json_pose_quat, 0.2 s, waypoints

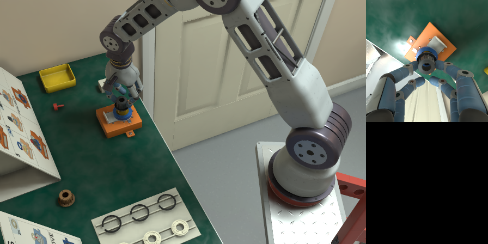R 771 -283 92, -2 -4 -100, 92 -38 -1, 29, tips 18 -23 146, 18 22 146, -18 12 143, -18 -12 143. Camera 659 692 1165, -5 -64 -77, -100 0 6
{"arm": {"position": [0.771, -0.283, 0.092], "rotation": [0.011, 0.831, 0.555, -0.023], "gripper": 0.029, "thumb": [0.018, -0.023, 0.146], "index": [0.018, 0.022, 0.146], "middle": [-0.018, 0.012, 0.143], "ring": [-0.018, -0.012, 0.143]}}

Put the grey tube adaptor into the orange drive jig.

{"arm": {"position": [0.770, -0.283, 0.087], "gripper": 0.014, "thumb": [0.018, -0.012, 0.143], "index": [0.018, 0.008, 0.142], "middle": [-0.018, 0.010, 0.142], "ring": [-0.018, -0.009, 0.142]}}
